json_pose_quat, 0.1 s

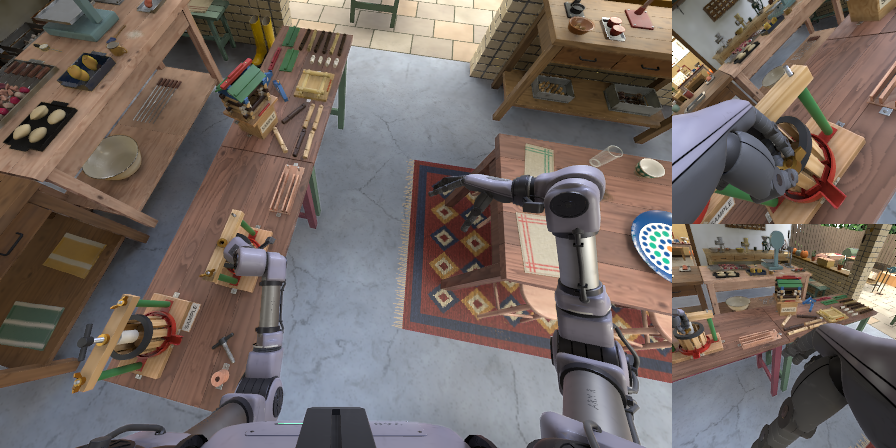R 461 -292 458, -25 42 -87, 86 52 0, 96, tips 15 -12 123, 26 105 124, 5 106 125, -16 106 122, -40 102 103. L 414 308 200, 3 1 -100, -56 -83 -2, 9, tips 15 -35 123, 22 -62 126, 5 -55 124, -12 -42 56, -28 -40 51. Base. Head 0 69. Camera 216 0 981, 36 0 -93, 0 -100 0
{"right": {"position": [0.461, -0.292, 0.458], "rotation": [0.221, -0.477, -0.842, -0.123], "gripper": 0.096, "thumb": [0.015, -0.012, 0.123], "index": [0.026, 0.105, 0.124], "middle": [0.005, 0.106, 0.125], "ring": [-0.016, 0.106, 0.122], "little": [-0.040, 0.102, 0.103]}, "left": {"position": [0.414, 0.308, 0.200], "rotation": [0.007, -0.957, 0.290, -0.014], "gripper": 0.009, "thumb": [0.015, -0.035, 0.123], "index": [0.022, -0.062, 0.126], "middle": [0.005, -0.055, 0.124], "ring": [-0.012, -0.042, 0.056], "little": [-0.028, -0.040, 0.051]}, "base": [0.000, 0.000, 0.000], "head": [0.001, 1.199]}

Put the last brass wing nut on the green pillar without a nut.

{"right": {"position": [0.461, -0.291, 0.459]}, "left": {"position": [0.463, 0.320, 0.236], "rotation": [0.008, -0.962, 0.274, -0.015], "gripper": 0.000, "thumb": [0.018, -0.058, 0.114], "index": [0.021, -0.046, 0.120], "middle": [0.005, -0.045, 0.119], "ring": [-0.011, -0.042, 0.057], "little": [-0.027, -0.039, 0.052]}}
